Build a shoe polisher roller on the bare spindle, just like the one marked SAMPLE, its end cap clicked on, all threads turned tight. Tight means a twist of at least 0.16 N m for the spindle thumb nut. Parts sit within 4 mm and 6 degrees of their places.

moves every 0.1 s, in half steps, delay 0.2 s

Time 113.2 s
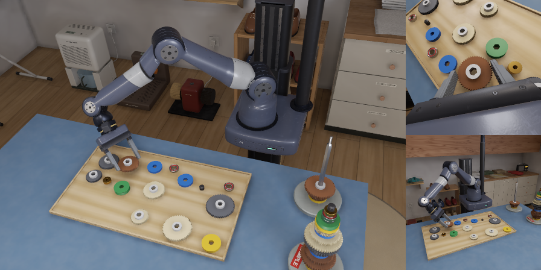C543 R425741476546571446424500435074e467653522

R617450485
R617452485500500498500
R617454485
R617452485
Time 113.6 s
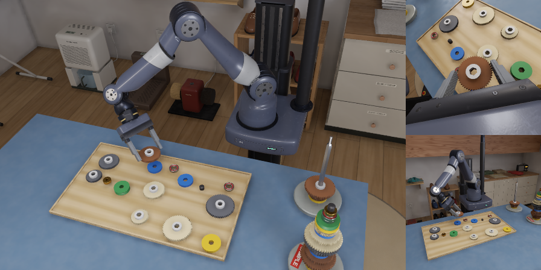C543 R448728473545571446423500436074e485633522

R617452485500500500500
R617452485
R615452486500502498500
R617452485
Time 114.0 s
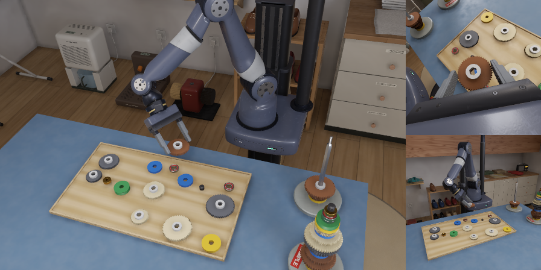C543 R474717470545571446423500437074e507620524

R617452485
R615452484
R615452484
R615452486498502498500
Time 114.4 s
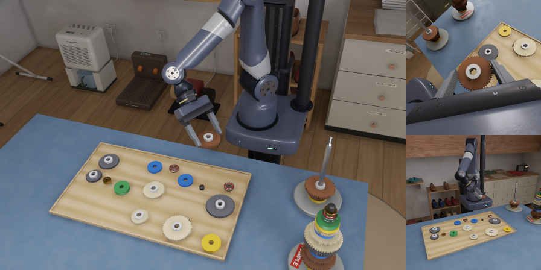C543 R499706466544571445422501438074e531613531

R615452486
R615452484
R615450484
R613450484500502498500
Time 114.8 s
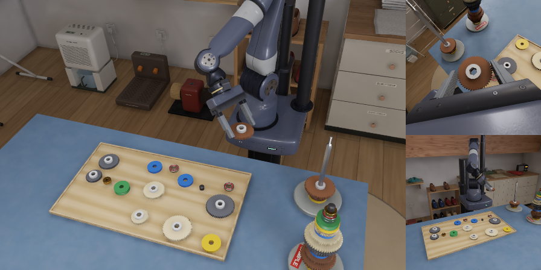C543 R525696463543571445421500438074e552614547

R615450484
R615450484
R603454486498500498500
R583462487
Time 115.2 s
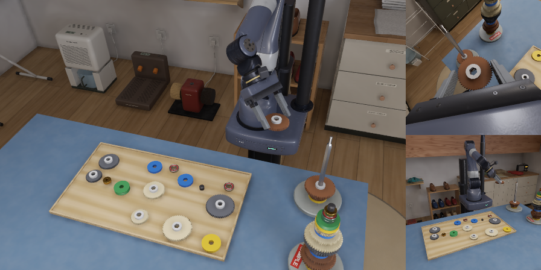C543 R550685459542572445421500439074e552619567

R553474491
R525488493
R506498497500500498500
hold
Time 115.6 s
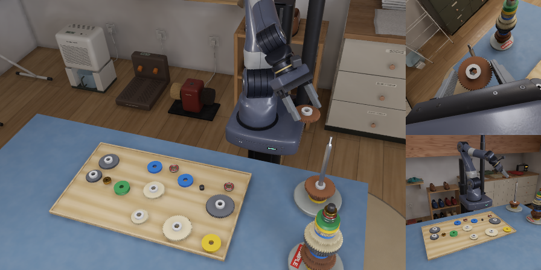C543 R568677457542571444420500439074e539620573

hold
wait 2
R496504499
hold
hold
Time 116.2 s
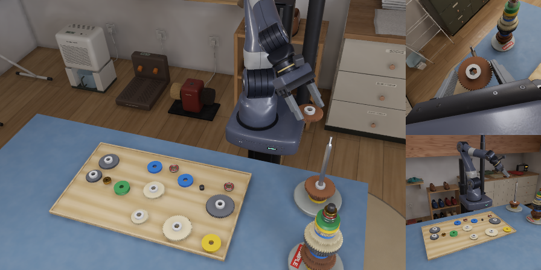C543 R569676457543571444420500439074e539620573

hold
R519504472
R541506444
R553510430
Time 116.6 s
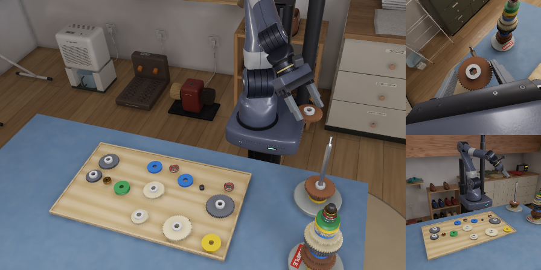C543 R569677456543571444420500440074e539620572

R551512432498500498500
R536530451
R520548474
R506556491
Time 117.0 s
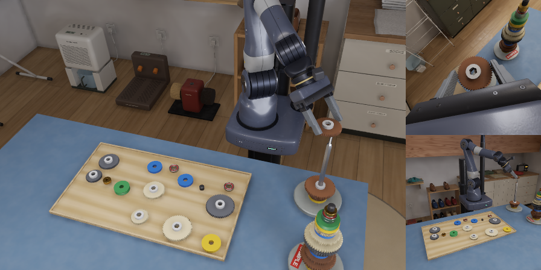C543 R580679442543571444420500439074e537615556

R500560498
R498570500
R498582500
R498592500
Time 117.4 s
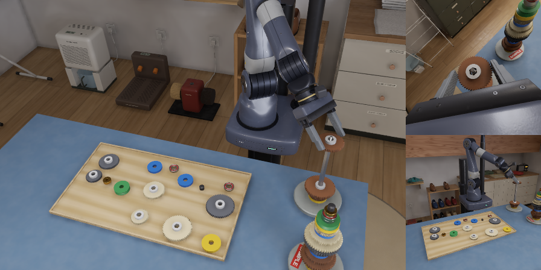C543 R581692440543570444420500439074e538613547

R498598500
R498594500
R498586500
R498580500
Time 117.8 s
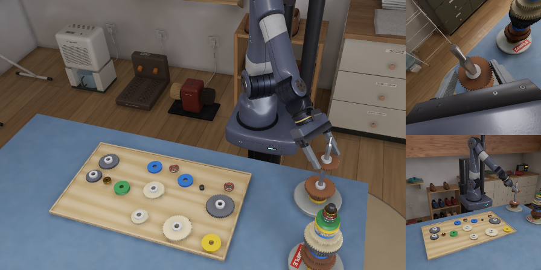C543 R581711440543571444420500440074e541612534

R498578502
R498574502
R500556500
R498534500
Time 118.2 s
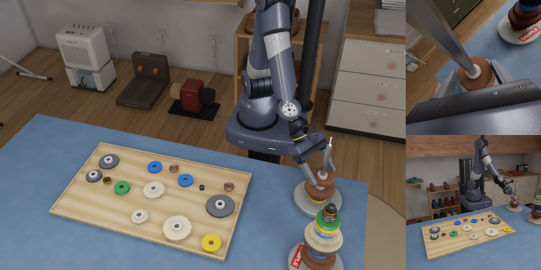C543 R581728440543571444420500440074e545615517

R498516502
hold
hold
R498506500500502502513
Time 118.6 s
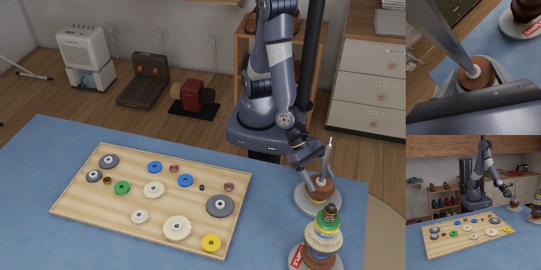C543 R581734440543570443420500439074e547617508

hold
R500504500500500500500
hold
R497498507
